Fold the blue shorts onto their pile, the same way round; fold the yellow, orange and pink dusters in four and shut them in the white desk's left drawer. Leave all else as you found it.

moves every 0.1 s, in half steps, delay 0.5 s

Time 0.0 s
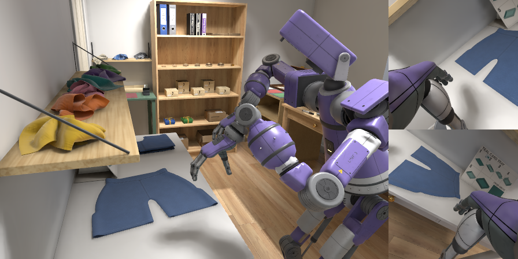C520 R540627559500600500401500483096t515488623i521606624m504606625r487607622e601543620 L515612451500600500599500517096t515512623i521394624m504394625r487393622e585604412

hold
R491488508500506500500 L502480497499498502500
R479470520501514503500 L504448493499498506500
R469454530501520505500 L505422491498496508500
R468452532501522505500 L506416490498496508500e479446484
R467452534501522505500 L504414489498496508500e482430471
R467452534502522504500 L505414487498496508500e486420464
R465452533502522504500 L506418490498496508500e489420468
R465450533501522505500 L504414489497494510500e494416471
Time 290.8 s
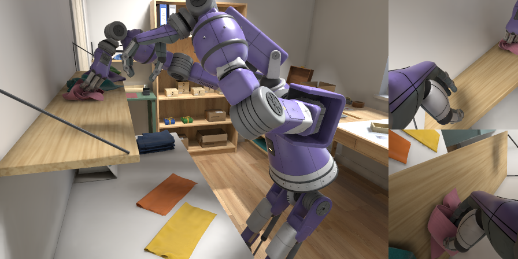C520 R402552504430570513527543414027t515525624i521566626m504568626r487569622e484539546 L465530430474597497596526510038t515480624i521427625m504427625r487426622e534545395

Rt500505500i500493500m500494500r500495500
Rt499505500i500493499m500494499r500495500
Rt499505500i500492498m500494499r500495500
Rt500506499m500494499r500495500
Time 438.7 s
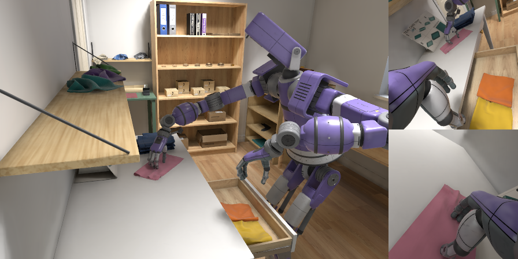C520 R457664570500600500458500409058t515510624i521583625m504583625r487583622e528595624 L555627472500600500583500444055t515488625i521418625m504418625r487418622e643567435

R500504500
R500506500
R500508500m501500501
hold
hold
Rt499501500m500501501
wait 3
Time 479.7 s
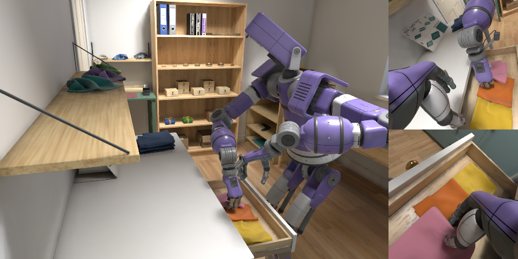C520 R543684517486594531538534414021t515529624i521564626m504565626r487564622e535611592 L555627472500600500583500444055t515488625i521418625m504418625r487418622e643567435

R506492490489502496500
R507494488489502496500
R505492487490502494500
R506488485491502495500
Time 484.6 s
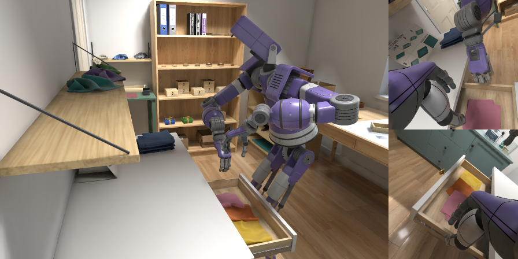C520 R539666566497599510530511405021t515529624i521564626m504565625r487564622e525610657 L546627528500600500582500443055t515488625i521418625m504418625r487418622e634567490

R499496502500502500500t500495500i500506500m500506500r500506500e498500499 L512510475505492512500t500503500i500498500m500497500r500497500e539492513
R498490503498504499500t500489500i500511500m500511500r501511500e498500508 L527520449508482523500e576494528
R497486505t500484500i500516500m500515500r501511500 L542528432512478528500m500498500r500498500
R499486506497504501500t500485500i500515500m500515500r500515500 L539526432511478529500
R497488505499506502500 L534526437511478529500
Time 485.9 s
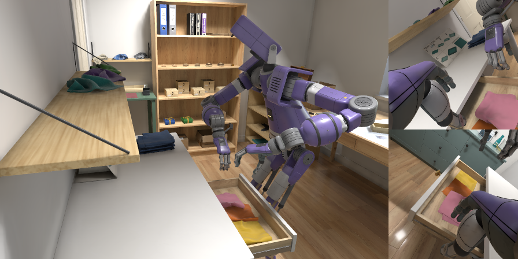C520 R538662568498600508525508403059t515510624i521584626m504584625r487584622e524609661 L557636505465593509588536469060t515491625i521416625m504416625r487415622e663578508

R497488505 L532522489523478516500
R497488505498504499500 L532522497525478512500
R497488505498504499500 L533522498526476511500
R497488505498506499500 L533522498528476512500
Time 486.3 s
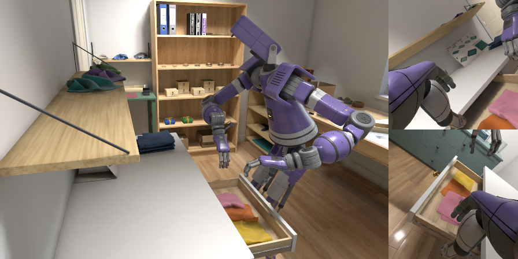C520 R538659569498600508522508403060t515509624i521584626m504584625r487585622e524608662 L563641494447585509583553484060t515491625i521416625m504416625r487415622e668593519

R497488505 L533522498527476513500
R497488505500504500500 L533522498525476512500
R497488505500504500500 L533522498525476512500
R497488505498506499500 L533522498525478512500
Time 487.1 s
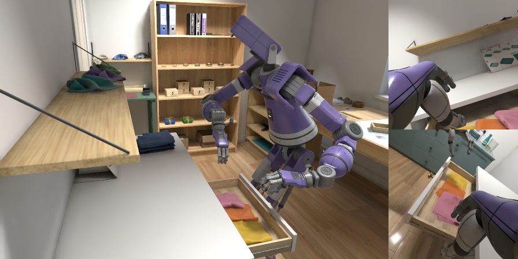C520 R537654571499600505516506401060t515509624i521584626m504584625r487585622e524607666 L575650491428567515568566531060t515491625i521416625m504416625r487415622e671608540

R497488505 L523528513530480508500e497514542
R497488505500504500500 L519530518531482506500
R497488505500504500500 L518530520531484506500
R498488503498506499500 L519532523533484507500
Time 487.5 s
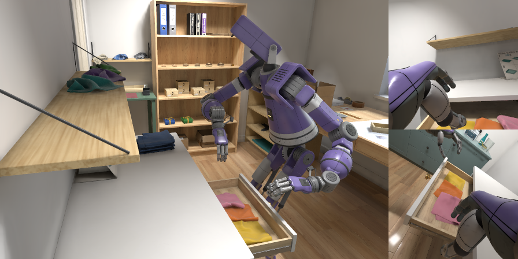C520 R536652572500600504513504401060t515509624i521584626m504584625r487585622e524607667 L582654491420558514556564554060t515491625i521416625m504416625r487415622e671612549

R498488503 L519532523533486507500
R497488505498504499500 L519534523534486506500
R497488505497504501500 L519532523534484506500
R497488505497506501500 L519532523534484506500
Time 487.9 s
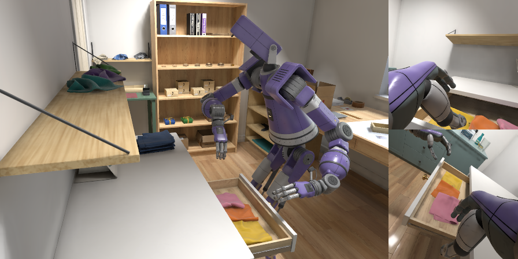C520 R535649573499600503509503400060t515509624i521584626m504584625r487585622e523606669 L587660493414549514541551575060t515491625i521416625m504416625r487415622e671615559

R497488505 L520534525534484506500
R497488505500504500500 L517542535531482506500
R498488503498504499500 L511554548528482507500
R498488503498506499500 L508566562526480508500
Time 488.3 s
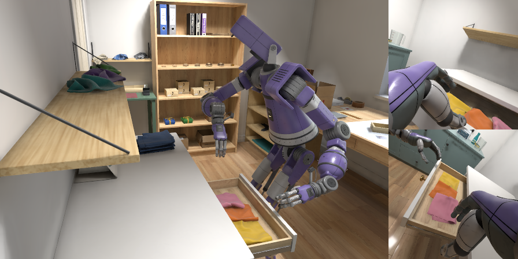C520 R535647574500600502506502400060t515509624i521584626m504584625r487585622e523606670 L590665497411542515532536588060t515491625i521416625m504416625r487415622e671615563

R497488505 L505568568522480506500
R498492503500502500500 L502544545514486504500
L499518518
L500502500
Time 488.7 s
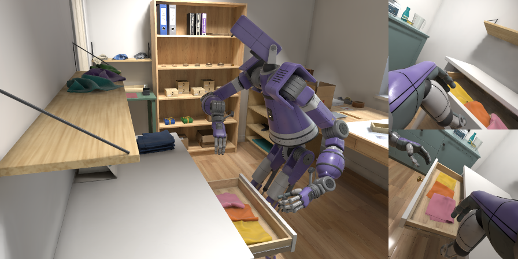C520 R534644575500600501502501400060t515509624i521584626m504584625r487585622e523605672 L595674504407534513518513598060t515491625i521416625m504416625r487415622e670616571

hold
hold
hold
hold
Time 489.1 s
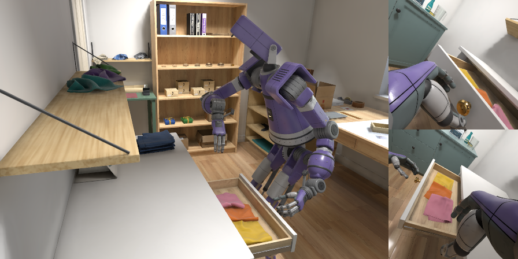C520 R534642576500600500500500400060t515509624i521584626m504584625r487585622e523605673 L595684514404529506506500600060t515491625i521416625m504416625r487415622e666619579

L501498498
hold
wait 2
L499502502t500496500i500505500m500505500r500505500
L498502503e503498495
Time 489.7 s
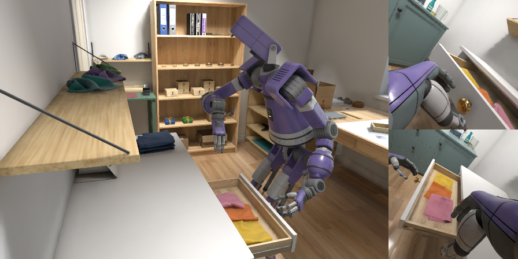C520 R534642575500600500500500400060t515509624i521584626m504584625r487585622e523605673 L595684514405529506506500600060t515491625i521416625m504416625r487415622e666619579

L497502505t500496500i500505500m500505500r500505500e506496494
L497502505t500496500i500505500m500505500r500505500e506496494
L497504505t500496500i500505500m500505500r500505500
L497504505t500496500i500505500m500505500r500505500
L497504505t500496500i500505500m500505500r500505500
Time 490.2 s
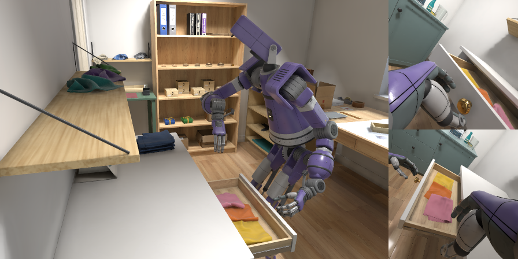C520 R534642575500600500500500400060t515509624i521584626m504584625r487585622e523605673 L595684514405529506506500600056t515489625i521418625m504418625r487417622e666619579

L497502505t500495500i500505500m500505500r500505500
L497502505t500495500i500505500m500505500r500505500
L497504505t500495500i500505500m500505500r500505500
L497504505t500495500i500505500m500505500r500505500
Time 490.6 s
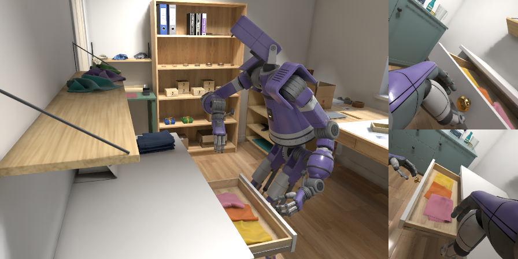C520 R534642575500600500500500400060t515509624i521584626m504584625r487585622e523605673 L595685515405529506506500600044t515484625i521425625m504425625r487424622e667618578

L498502503t500495500i500505500m500505500r500505500
L498502503t500495500i500505500m500505500r500505500e503498495
L497504505t500494500i500505500m500505500r500505500e505496491
L497504505t500494500i500505500m500505500r500505500
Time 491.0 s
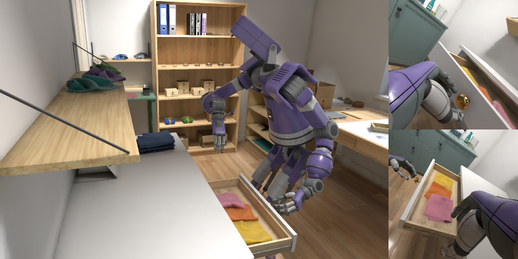C520 R534642575500600500500500400060t515509624i521584626m504584625r487585622e523605673 L594686517405529506507500600033t515479625i521431625m504431625r487430622e666619579

L497502505t500494500i500506500m500505500r500505500
L496502502t500494500i500505500m500505500r500505500
L496500500t500494500i500504500m500504500r500504500
L495500497t500498499m500501499
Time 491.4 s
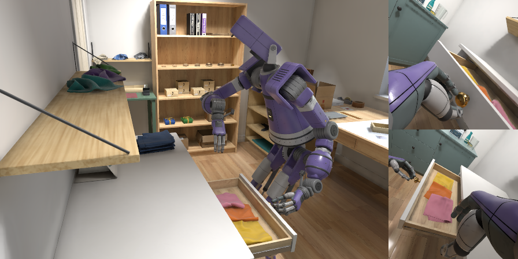C520 R534642575500600500500500400060t515509624i521584626m504584625r487585622e523605673 L594686517405529506507500600022t515474625i521437626m504436625r487436622e666619579

L495500497t500492498i499505499m500503499
L495500497t500498500i500500499m500501500
L494500499i500499500
hold
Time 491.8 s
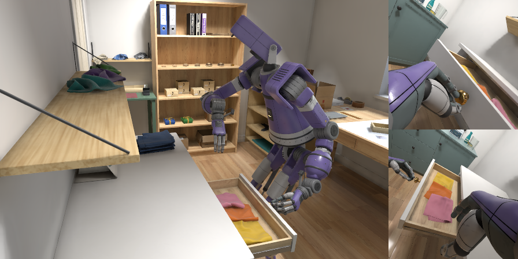C520 R534642575500600500500500400060t515509624i521584626m504584625r487585622e523605673 L593687518405529506506500600008t515466625i521443626m504443626r487442622e666619578

hold
hold
hold
hold
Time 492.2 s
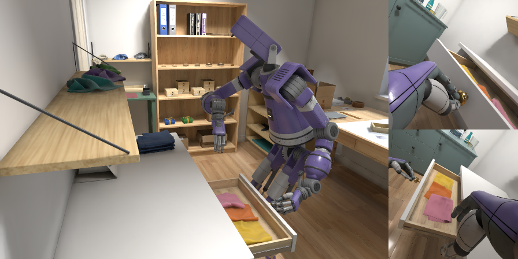C520 R534642575500600500500500400060t515509624i521584626m504584625r487585622e523605673 L592687518405529506507500600001t515461624i521446625m504445625r487443622e666619578

hold
L497502501
hold
Li500498501
L498500499
hold
L494500499501500498500i500497501
L489500498
L483500497
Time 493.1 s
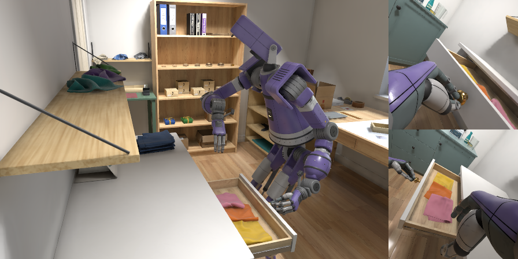C520 R534642575500600500500500400060t515509624i521584626m504584625r487585622e523605673 L592687518404529506506500600003t515463625i521445625m504444625r487443622e666619578

L477500496i501495501
L467500493
L462498494i501491503
L464498498i501489504
L477498500i501489504
Li501489504
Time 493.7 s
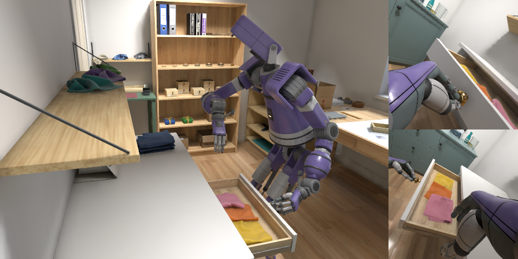C520 R534642575500600500500500400060t515509624i521584626m504584625r487585622e523605673 L591687517405530506506500600002t515463625i521448624m504444625r487443622e666619578

Li501489504
L486498501i501488504
L478498499i501487503
L467498497499502502500
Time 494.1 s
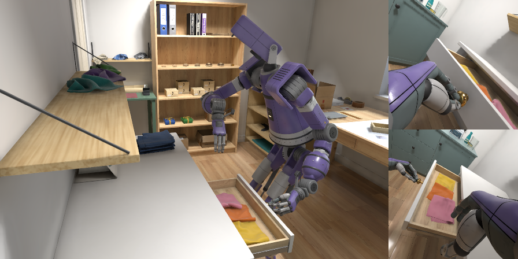C520 R534642575500600500500500400060t515509624i521584626m504584625r487585622e523605673 L588687516405530506506499600001t515463625i521448624m504444625r487443622e664620577

L459498495i501486503
L453498494
L449496492i502487503
L444496489i502487503
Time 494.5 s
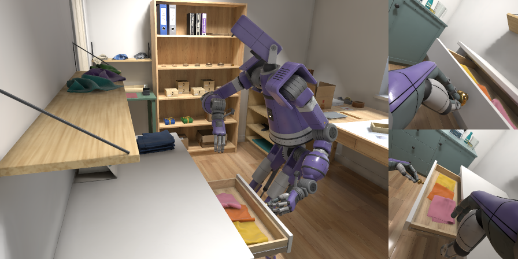C520 R534642575500600500500500400060t515509624i521584626m504584625r487585622e523605673 L587687516405530506506500600002t515463625i521448625m504444625r487443622e664621577

L439496486i502487503
L436496486
L435496485
L433496484
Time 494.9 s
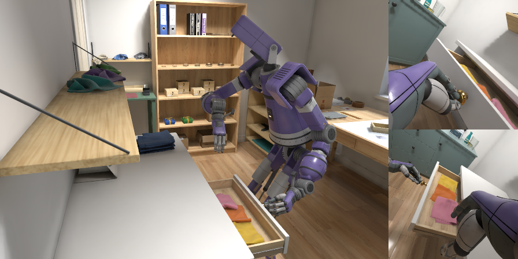C520 R534642575500600500500500400060t515509624i521584626m504584625r487585622e523605673 L582687515405530506506500600003t515463625i521445625m504445625r487443622e662623576

L433496484
L433496484
L433496484
L433496484
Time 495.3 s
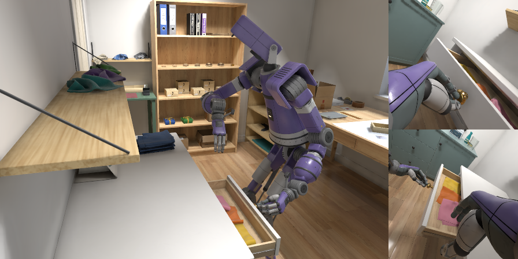C520 R534642575500600500500500400060t515509624i521584626m504584625r487585622e523605673 L574687513405530506506500600003t515463625i521444625m504445625r487443622e658626574

L435496485
L436496486499500502500
L438494487
L440494488i501488504
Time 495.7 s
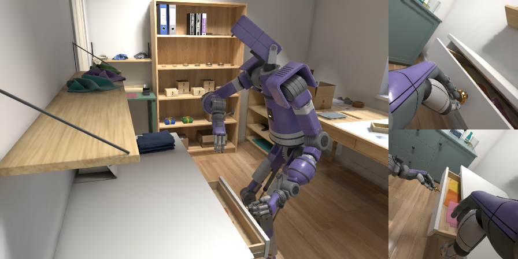C520 R534642575500600500500500400060t515509624i521584626m504584625r487585622e523605673 L563687510405530506506500600003t515463625i521444625m504444625r487443622e652630572

L443494488
L445496487
L451496488i502489502
L457496491i502489502
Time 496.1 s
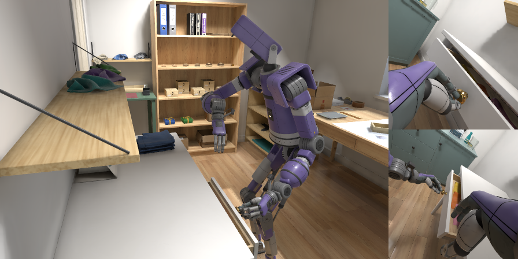C520 R534642575500600500500500400060t515509624i521584626m504584625r487585622e523605673 L553687507405530506506500600004t515463625i521444625m504445625r487443622e646634569

L463496492
L467496493i502490502
L474496497
Li502490501
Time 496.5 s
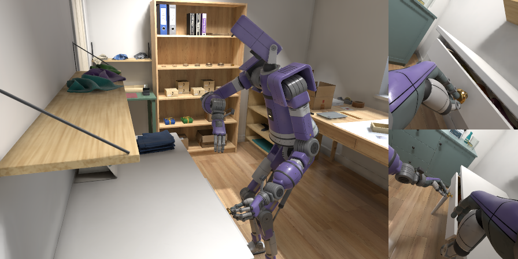C520 R534642576500600500500500400060t515509624i521584626m504584625r487585622e523605673 L544687505405529506506500600004t515463625i521443627m504445625r487443622e639636567

Li501491501
hold
hold
L485494498i501493502
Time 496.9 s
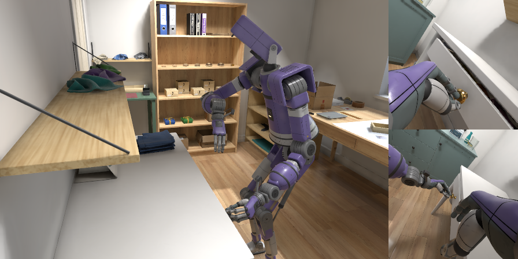C520 R534642575500600500500500400060t515509624i521584626m504584625r487585622e523605673 L538687503405529506506500600004t515463625i521443626m504444625r487443622e634638565

L479494497
L477494496i501494502
L474494497
L474494497
L473494498
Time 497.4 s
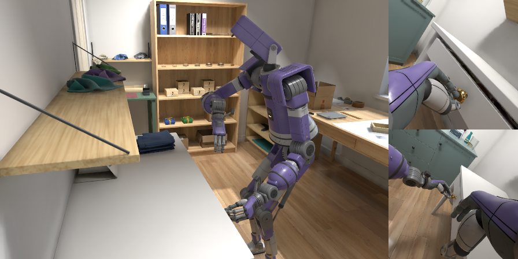C520 R534642575500600500500500400060t515509624i521584626m504584625r487585622e523605673 L538687503405529506506500600004t515463625i521442625m504445625r487443622e634638565

L473494498
L473494498
L473494498
L473494498
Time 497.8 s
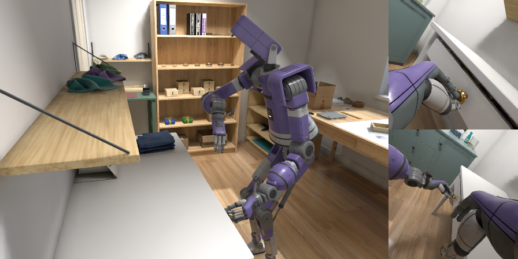C520 R534642575500600500500500400060t515509624i521584626m504584625r487585622e523605673 L536687502405530506506500600004t515463625i521444625m504445625r487443622e633638565

L473496498i502493503
L474496497
L476496498i501494502
L479496497i501496501
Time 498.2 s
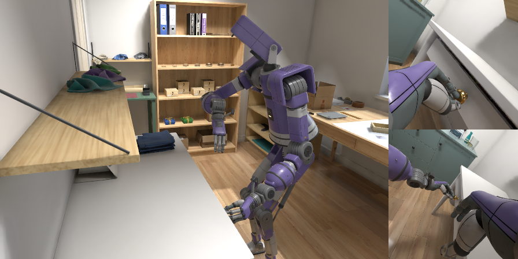C520 R534642575500600500500500400060t515509624i521584626m504584625r487585622e523605673 L533687502405530506506500600004t515463625i521444625m504445625r487443622e630639564

L483498497
L480498498
L478498499i500496501
L497500501500500500500
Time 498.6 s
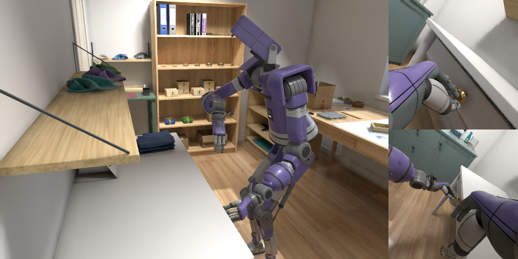C520 R534642575500600500500500400060t515509624i521584626m504584625r487585622e523605673 L530687501405529506506500600004t515463625i522442626m504445625r487443622e628639563

L500500504
L498500503
L496498502500502500500
hold
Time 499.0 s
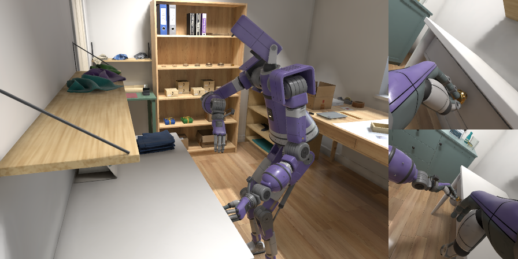C520 R534642575500600500500500400060t515509624i521584626m504584625r487585622e523605673 L529686500404529505506500600003t515463625i522445626m504445625r487443622e627640562

L496500500
Rt500499500i500501500m500501500r500501500 Li500498500m500499500
R502500501t500493500i500507500m500507500r500507500 L504498505t500506500i500492500m500494500r500494500
R506498501t500488500i500512500m500512500r500512500 L518498508t500511500i500485499m500488500r500488500
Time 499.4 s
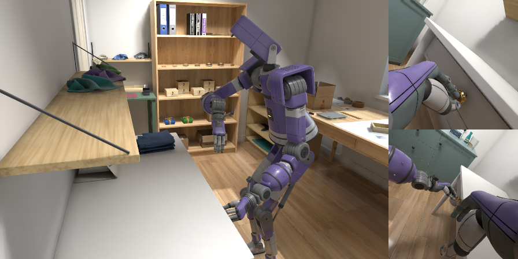C520 R534642576500600500500500400060t515509624i521584626m504584625r487585622e523605673 L529686501404529505506500600004t515463625i521442626m504445625r487443622e627639563

R508498502t500484500i500516500m501516500r500516500 L531500511t500516500i500482499m500487500r500484500
R508498502t500484499i500515499m501516500r500515500 L536500509t500518500i500485499m500486500r500482500
R508498502r500511500 L534500508t500519500i500486500m500484500r501488500
R508498502i500504499 L534500508t500519499i500486500m500483500r500483500
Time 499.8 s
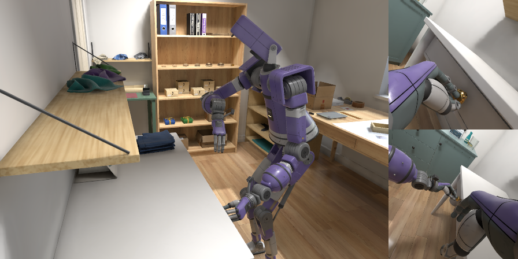C520 R534642575500600500500500400063t515508624i521586626m503586626r487586622e523605673 L529686501404529506506500600007t515463625i521440626m504443625r487443622e628639563

R508498502 L534498508t500519499i500484500m500481500r500483500
R508496502 L533496507t500518500i500483500m500479500r500483500
R508496502 L534496506497502501500t500517499i500487500m500479500r500481499
R508498502 L535494504t500511499i500492500
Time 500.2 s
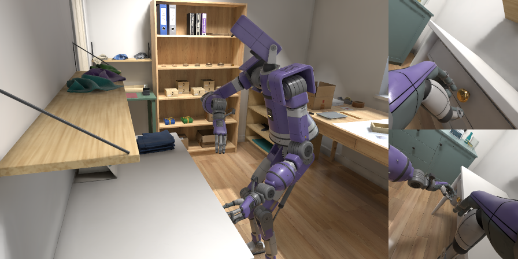C520 R536642576500600500500500400096t515490623i521604625m504605626r487605622e523605673 L536686503405529506506500600045t515483625i521421625m504426625r487423622e633638564

R508498502 L533494503498502499500i500495499
R508498502 L533492503t500502499r500497500
R508496502 L536494502498502499500
R508498502 L534492501t500501500
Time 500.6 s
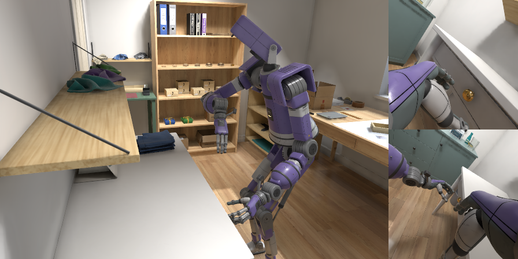C520 R537641576500600500500500400096t515488623i521606624m504606626r487607622e524605673 L543686504405529506507501600092t515507625i521399626m504400626r488402622e639636566

R508498502 L534494501
R508498502 L533492503498502499500
R508496502 L533492503
R511496502 L536492502
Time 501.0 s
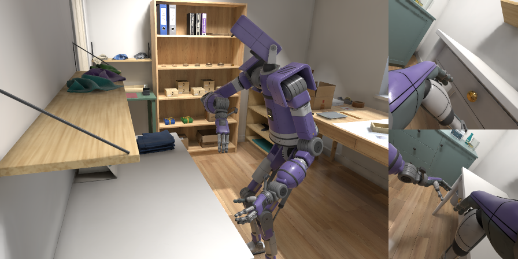C520 R539641577500600500500500400096t515488623i521606624m504606626r487607622e524605673 L549684505405530507508501600096t515511623i521395625m504394626r487393621e644634566

R511498502 L536492502498500499500
R508498502 L534492501
L524496502
R502498501 L511498502499502502500
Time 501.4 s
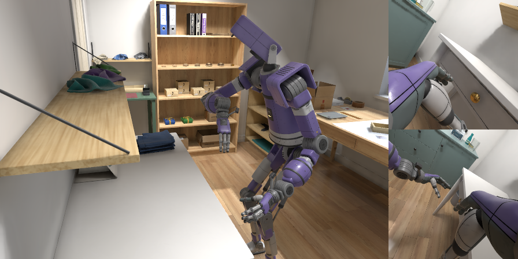C520 R541640577500600500500500400096t515488623i521606624m504606626r487607622e524606673 L557683505405531508509503600096t515512623i521395624m504394626r487393622e651631566

hold
hold
hold
hold
